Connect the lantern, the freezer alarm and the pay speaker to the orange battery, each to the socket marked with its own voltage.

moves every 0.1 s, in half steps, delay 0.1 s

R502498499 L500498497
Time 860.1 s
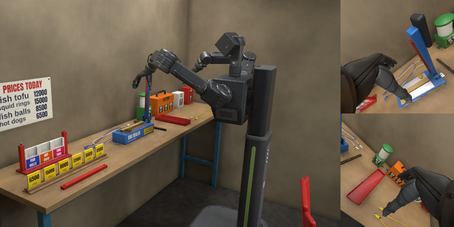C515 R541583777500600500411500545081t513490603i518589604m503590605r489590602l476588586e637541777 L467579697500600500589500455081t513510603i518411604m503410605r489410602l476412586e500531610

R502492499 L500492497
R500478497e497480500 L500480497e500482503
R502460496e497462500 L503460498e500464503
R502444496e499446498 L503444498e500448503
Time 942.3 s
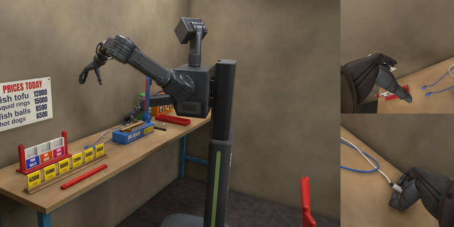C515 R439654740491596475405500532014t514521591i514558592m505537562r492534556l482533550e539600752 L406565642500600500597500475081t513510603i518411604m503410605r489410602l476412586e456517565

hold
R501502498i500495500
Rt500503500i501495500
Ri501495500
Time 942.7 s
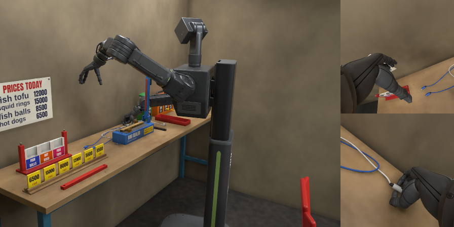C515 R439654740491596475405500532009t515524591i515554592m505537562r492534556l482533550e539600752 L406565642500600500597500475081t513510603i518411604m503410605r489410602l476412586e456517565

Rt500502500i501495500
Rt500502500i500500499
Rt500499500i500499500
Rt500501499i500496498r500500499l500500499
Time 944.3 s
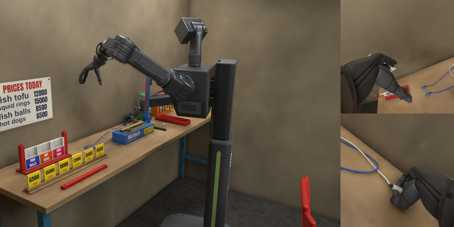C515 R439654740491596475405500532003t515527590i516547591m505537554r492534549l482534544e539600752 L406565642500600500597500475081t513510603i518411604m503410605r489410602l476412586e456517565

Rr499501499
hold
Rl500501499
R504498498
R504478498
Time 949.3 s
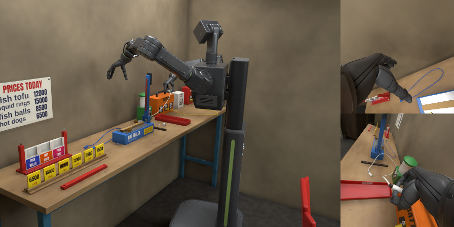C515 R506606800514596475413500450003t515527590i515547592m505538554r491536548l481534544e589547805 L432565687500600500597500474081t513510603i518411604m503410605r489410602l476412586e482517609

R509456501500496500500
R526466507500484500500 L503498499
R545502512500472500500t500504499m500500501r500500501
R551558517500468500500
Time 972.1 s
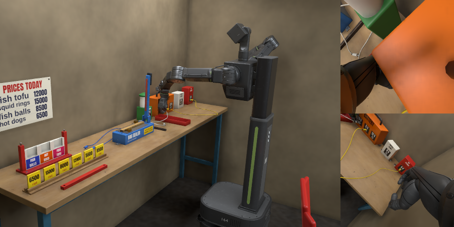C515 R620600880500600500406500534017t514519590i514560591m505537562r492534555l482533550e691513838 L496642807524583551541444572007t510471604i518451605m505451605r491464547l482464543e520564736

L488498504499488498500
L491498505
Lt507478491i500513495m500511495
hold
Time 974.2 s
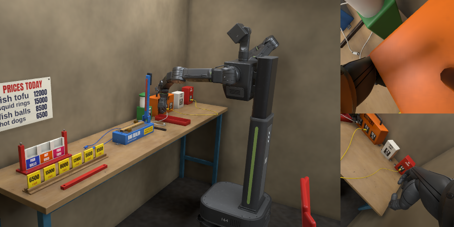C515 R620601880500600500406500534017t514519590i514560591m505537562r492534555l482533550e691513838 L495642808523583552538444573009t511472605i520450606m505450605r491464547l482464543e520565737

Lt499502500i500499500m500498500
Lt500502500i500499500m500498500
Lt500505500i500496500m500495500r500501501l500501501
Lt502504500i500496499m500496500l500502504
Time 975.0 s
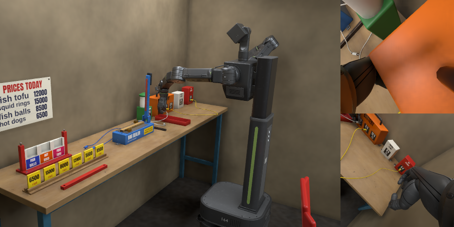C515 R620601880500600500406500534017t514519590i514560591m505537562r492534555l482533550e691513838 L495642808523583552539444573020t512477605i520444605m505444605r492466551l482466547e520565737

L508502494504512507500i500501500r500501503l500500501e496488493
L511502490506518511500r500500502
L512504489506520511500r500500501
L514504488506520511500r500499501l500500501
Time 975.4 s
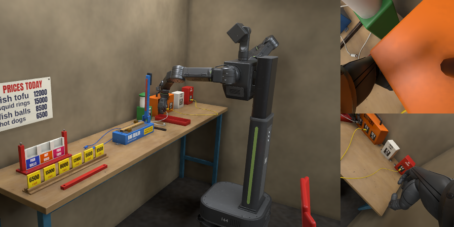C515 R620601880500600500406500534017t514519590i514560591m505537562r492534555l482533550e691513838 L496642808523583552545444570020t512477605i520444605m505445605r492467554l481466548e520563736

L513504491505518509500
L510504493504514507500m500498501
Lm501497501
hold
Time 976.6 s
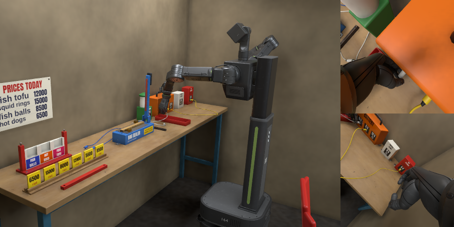C515 R620601880500600500406500534017t514519590i514560591m505537562r492534555l482533550e691513838 L498643806524583551556445562010t512474605i520449605m506454605r492466555l482467550e518561732

Lt501491498i500503499m499502499l500500499
Lt501486496i499506498m499503497r500500497l500500498
Lt501488496
L497498499t502486495i499507498m500505497l501500498
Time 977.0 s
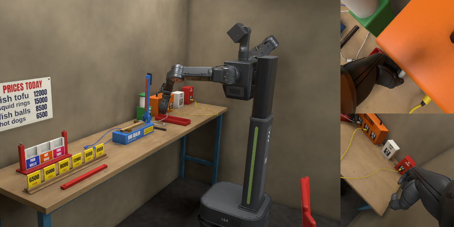C515 R620601880500600500406500534017t514519590i514560591m505537562r492534555l482533550e691513838 L498643806524582551556445562006t511471604i520450605m505455604r492466553l482467548e518561732

L494496501t503485495i499508498m500506498r500500498l501499498
L492494502r500500498
L491494505t503483494i499509497m499507497r500500498l500500498
L489494506t504481493i498510497m499508496r500500498l500500498
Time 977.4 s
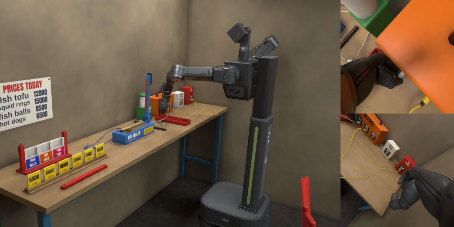C515 R621600880500600500406500534017t514519590i514560591m505537562r492534555l482533550e691513838 L498643806524582551556445562006t510471604i520450605m505456605r492466551l483466546e518562732

L486496507t505479492i498511496m499508495r500500498
L484496508r500500498l500500498
L484496508r500499498l500499498
hold
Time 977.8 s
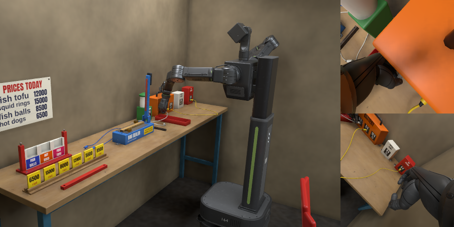C515 R621600880500600500406500534017t514519590i514560591m505537562r492534555l482533550e691513839 L498643807524583551556445562005t508471604i519450605m503457604r492466549l482466544e519562733

L485494506
hold
Lr500499499
L487494505
hold
L486494503
L485492501
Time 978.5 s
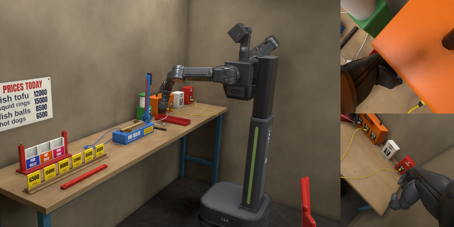C515 R621600880500600500406500534017t514519590i514560591m505537562r492534555l482533550e691513839 L497643807525583551556445562005t508471604i519450605m503457604r492464547l482465543e519563734

L482492500
L482494500
hold
L488498504
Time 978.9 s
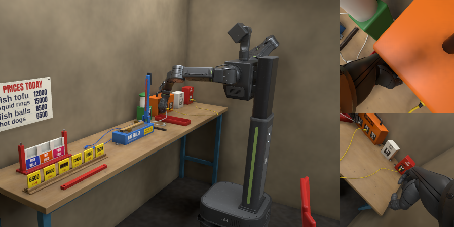C515 R621600880500600500406500534017t514519590i514560591m505537562r492534555l482533550e691513839 L496642807524583551556445562005t508471604i519451605m503457604r492464547l482465543e519563733

L492496506
hold
L493494508
L490492507
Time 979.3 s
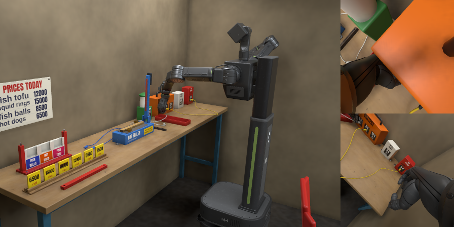C515 R621600880500600500406500534017t514519590i514560591m505537562r492534555l482533550e691513839 L496643807524583551556445562005t507471604i519451605m503456604r492464547l482465543e519563734

hold
L488492504
hold
L489494505
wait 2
L489492506
L487490505
L487492505
L488494504
L488498504
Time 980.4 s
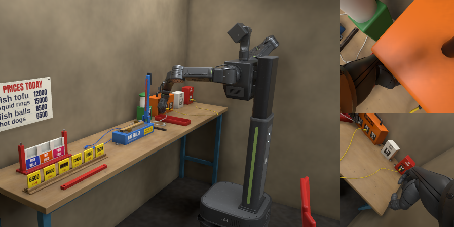C515 R621600880500600500406500534017t514519590i514560591m505537562r492534555l482533550e691513839 L496643807524583551556445562005t507471604i519451605m503456604r492464547l482465543e519563734

L491498505
L494498505
L495496507
L497494508
L498492505
L497490504
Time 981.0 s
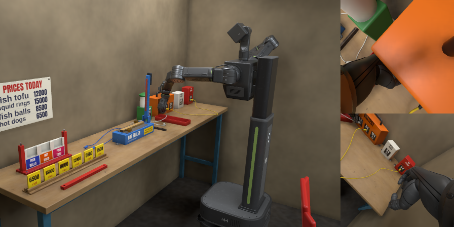C515 R620600880500600500406500534017t514519590i514560591m505537562r492534555l482533550e691513839 L496643807524583551556445562005t507470604i519450605m503456604r492464547l482465543e519563734

L496490502
L498494501
L498496501
L502498499
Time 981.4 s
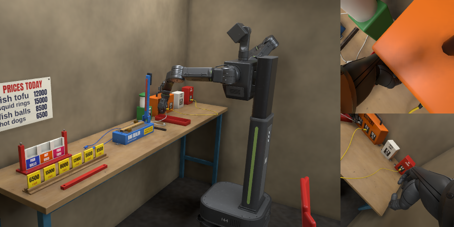C515 R620600880500600500406500534017t514519590i514560591m505537562r492534555l482533550e691513839 L496642807524583551556445562005t508470604i519450606m503455604r492464547l482465543e519562733

L504498498
hold
hold
hold
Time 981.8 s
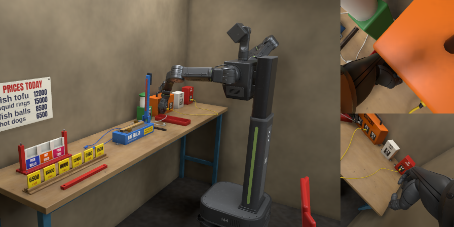C515 R620601880500600500406500534017t514519590i514560591m505537562r492534555l482533550e691513838 L497643807524583551556445562004t509470604i520450606m503456604r492464547l482465543e519562733

hold
L502496499
L504496498
L505496497
hold
L506498495
L506498495
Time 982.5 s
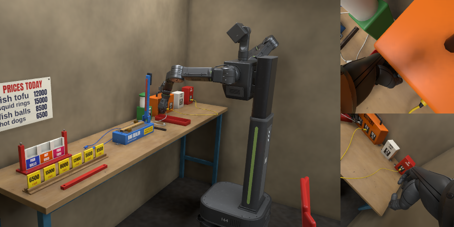C515 R620601880500600500406500534017t514519590i514560591m505537562r492534555l482533550e691513838 L497642807524583551556445562004t510469604i520449606m504455604r492464547l482465543e518562732

L501498497
hold
hold
hold
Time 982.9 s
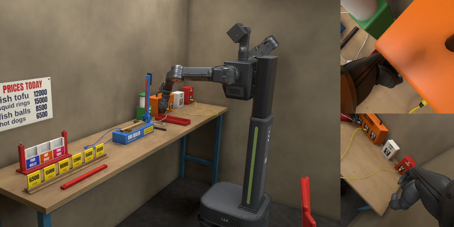C515 R620601880500600500406500534017t514519590i514560591m505537562r492534555l482533550e691513838 L497642807524582551556445562004t511469604i520450606m504456604r492464547l482465543e518562732

hold
hold
Lt504480492m501509496
Lt504484494i499509497m501507497r499500501l500500501
L499498498t503495498i499502499m501498500r500501503l501502502
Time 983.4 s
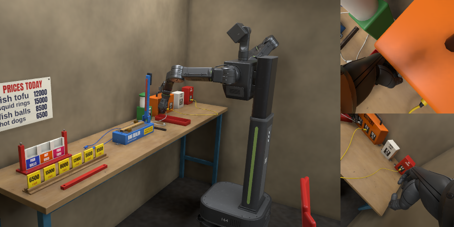C515 R620601880500600500406500534017t514519590i514560591m505537562r492534555l482533550e691513838 L497642807524582551556445562004t511469604i520450606m505456604r492464547l482465543e518562732

Lt502505500i500496499m500490500r500502507l500501504
Lt502508500i500495499m500489500
L499498498t502508501i500495500m500490501l500500502
Lm500496501r500500502l500500501
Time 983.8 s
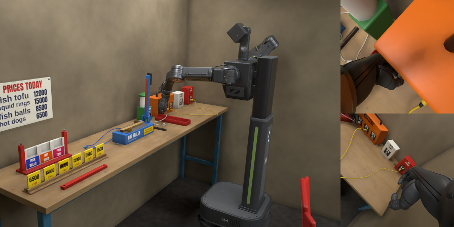C515 R620601880500600500406500534017t514519590i514560591m505537562r492534555l482533550e691513838 L497642807524582551556445562019t513476604i520445605m505446605r492466554l482467547e518562732

Lt500502500i500499500l500500501
Lm500499500r500500501l500500501
L507492487t500502500i500498500m500496500r500500501l500500501
L515480472498502501500m501495500l501501502
L521470444495508503500
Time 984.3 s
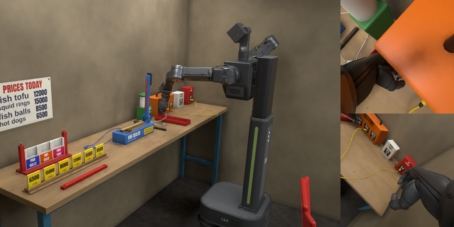C515 R620601880500600500406500534017t514519590i514560591m505537562r492534555l482533550e691513838 L497642807524583551556445562023t513478604i520443605m505443605r492466555l482467548e518562732

L522464417490518507500m500499500l500500501
L516468391482532514500m500501500l500500501
L504478377474546520500e489448422
L495486368471556526500m500501500e494452422
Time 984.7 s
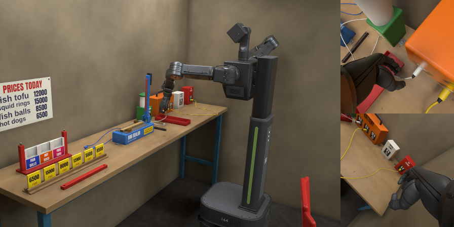C515 R620601880500600500406500534017t514519590i514560591m505537562r492534555l482533550e691513838 L500637795524586545563451559027t513480605i520441605m506440605r492466555l482467550e516555722

L489490366468560530500e497464411
L489488361470562533500e500478396
L490486359474560536500e507484382
L494484361478558536500e515492375
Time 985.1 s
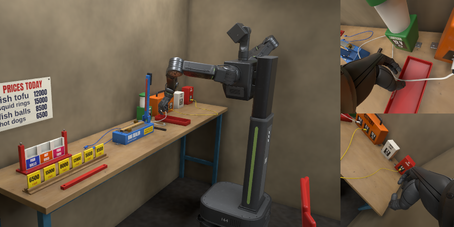C515 R620601880500600500406500534017t514519590i514560591m505537562r492534555l482533550e691513838 L499635772520595522587472541027t513480605i520441605m506441605r492466555l482467550e515549707

L500484369483552533500e524508364
L503494393487542527500e528526375
L504504421492528520500e526534406
L502514452496516513500e517530442
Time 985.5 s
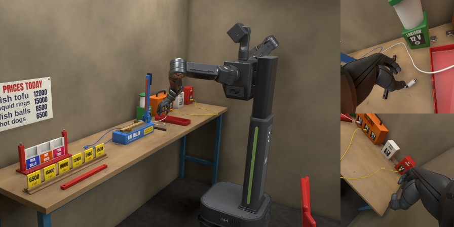C515 R620600880500600500406500534017t514519590i514560591m505537562r492534555l482533550e691513838 L497633750506600508599493513026t513480605i520441605m506441605r492466556l482467550e518549685

L501512472497508508500e510522468
L500508487e506518481
L501504493498502501500e504518487
hold
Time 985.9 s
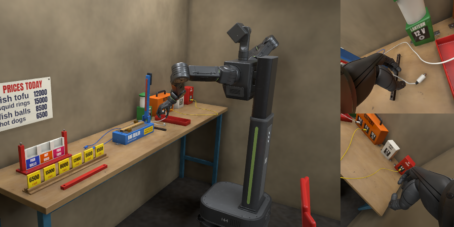C515 R620600880500600500406500534017t514519590i514560591m505537562r492534555l482533550e691513839 L497635744500600505600500506026t513480605i520441605m506441605r492466556l482467550e520553677

hold
hold
hold
hold
hold
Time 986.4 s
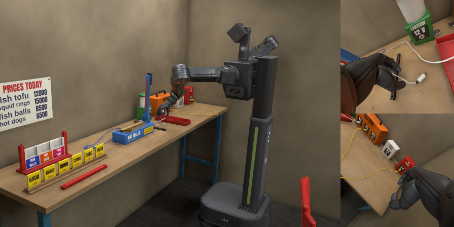C515 R620600880500600500406500534017t514519590i514560591m505537562r492534555l482533550e691513839 L497635743500600505600500506026t513480605i520441605m506441605r492466556l482467550e521555676

L506508511t500499500i500501500m500501500
L509518527i500501500
L516536544t500494499i500503500m500503500l500500499
L518548552503500501500t500498500i500502500l500499500
L514556540t500494498i500503499m500503499l500500499
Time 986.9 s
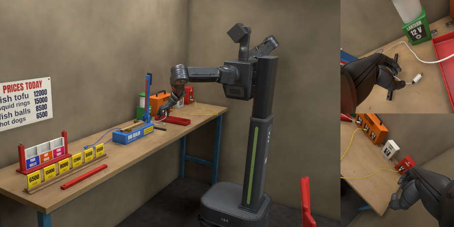C515 R620600880500600500406500534017t514519590i514560591m505537562r492534555l482533550e691513839 L498638747500600505600500506024t513479605i520443605m506442605r492466555l482467550e519556680

L509556522t500500501i500501500m500501500l500500501e489532544
L503548505t500496499i500502499m500502499l501500500e494524528
L502536499t501492498i499504499m500504499r500500498l500500498
L501520497t500502500i500500501m500500501r500499500l501500500
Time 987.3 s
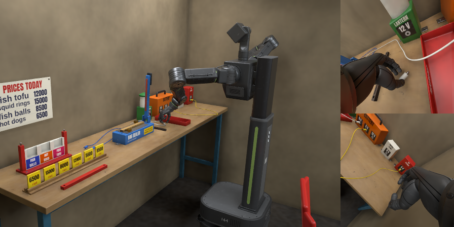C515 R620600880500600500406500534017t514519590i514560591m505537562r492534555l482533550e691513839 L500647752500600506600500506018t513475604i520445605m506445605r492466556l482467550e516562688

Li500498501m500499501l500500501
Lr500500501l500500501
Lt500500501i500503500m500503500
L500500500t500496500i500505500m500505500
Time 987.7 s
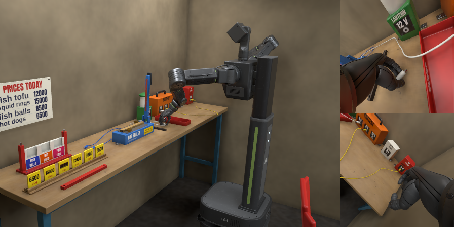C515 R620600880500600500406500534017t514519590i514560591m505537562r492534555l482533550e691513839 L500650752500600506600500506018t513476604i520445605m506446605r492466555l482467550e516563689

Lt500495500i500505500
L502502499t500495500i500506500m500505500
Lt500501500i500501500m500505500
Lt500499499i500502499m500501500
